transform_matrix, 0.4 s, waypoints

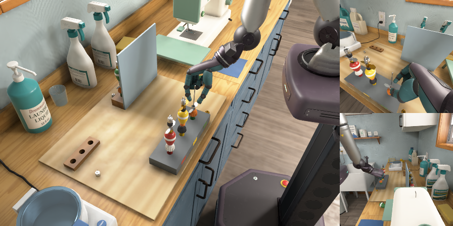R 410 86 996, 6 48 -88, 99 -13 -1, 8, tips 15 30 124, 16 62 126, 7 44 67, -10 41 59, -21 40 54. Base. Camera 338 780 1608, 15 -70 -70, -98 -22 0
matrix: 0.123 0.991 0.056 0.410 0.867 -0.135 0.480 0.086 0.483 -0.010 -0.876 0.996; gripper: 0.008; thumb: 0.015 0.030 0.124; index: 0.016 0.062 0.126; middle: 0.007 0.044 0.067; ring: -0.010 0.041 0.059; little: -0.021 0.040 0.054
base: 0.000 0.000 0.000

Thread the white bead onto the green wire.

matrix: 0.291 0.957 -0.001 0.439 0.916 -0.278 0.290 0.056 0.277 -0.085 -0.957 1.102; gripper: 0.012; thumb: 0.015 0.028 0.124; index: 0.015 0.066 0.126; middle: 0.006 0.045 0.072; ring: -0.010 0.040 0.066; little: -0.021 0.039 0.059
